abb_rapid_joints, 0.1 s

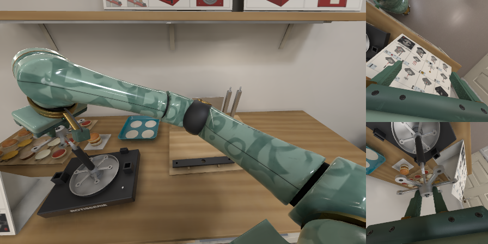R joints 88 -8 -63 82 83 -99 65, 496 190 1203, 45 49 -75, -73 68 0, 25. L joints 124 63 -95 50 149 -151 48, 449 601 1245, 0 0 -100, -1 100 0, 110. Torso joints 381. Base. Head -23 39. Camera 131 -32 1429, 72 -30 -63, -38 -92 0
T_ROB_R: MoveAbsJ [87.9,-8.5,-63.1,82.2,83.5,-99.0,65.0], vmax, fine, tool0;
T_ROB_R: g_MoveTo 25.3;
T_ROB_L: MoveAbsJ [123.6,62.9,-95.2,49.9,148.6,-150.6,48.4], vmax, fine, tool0;
T_ROB_L: g_MoveTo 110.0;
Set_torso [380.9];
Set_base [0.0,0.0,0.0];
Set_head [-22.5,38.8];

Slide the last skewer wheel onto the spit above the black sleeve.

T_ROB_R: MoveAbsJ [85.0,-8.0,-64.8,82.9,81.0,-97.0,64.3], vmax, fine, tool0;
T_ROB_R: g_MoveTo 0.4;
T_ROB_L: MoveAbsJ [123.7,63.0,-95.3,50.0,148.7,-150.7,48.5], vmax, fine, tool0;
Set_base [0.1,0.1,0.0];
